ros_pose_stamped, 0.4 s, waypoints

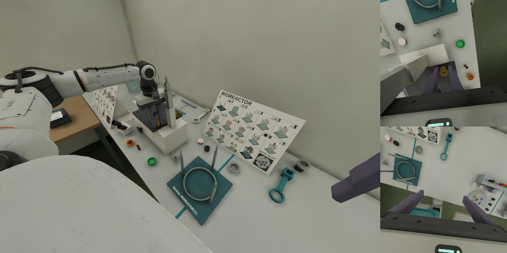R 335 -162 1161, 0 0 -100, 0 -100 0, 128. L 438 476 941, -1 0 -100, -96 27 0, 29. Base. Head 36 42. Camera 137 49 1364, 60 44 -67, 59 -81 0
right_pose: {position: {x: 0.3351, y: -0.1619, z: 1.1605}, orientation: {x: -1.000, y: 0.000, z: 0.000, w: 0.000}}
right_gripper: {position: 0.1280}
left_pose: {position: {x: 0.4381, y: 0.4763, z: 0.9412}, orientation: {x: 0.604, y: -0.797, z: -0.001, w: 0.003}}
left_gripper: {position: 0.0286}
base: {forward: 0.0000, left: 0.0000, turn_left: 0.000}
head: {pan: 0.630, tilt: 0.734}

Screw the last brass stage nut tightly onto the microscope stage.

right_pose: {position: {x: 0.3353, y: -0.1618, z: 1.1605}, orientation: {x: -1.000, y: 0.000, z: 0.000, w: 0.000}}
left_pose: {position: {x: 0.4404, y: 0.4781, z: 0.9412}, orientation: {x: 0.782, y: -0.624, z: 0.000, w: 0.002}}
left_gripper: {position: 0.0416}
base: {forward: -0.0001, left: 0.0000, turn_left: 0.000}
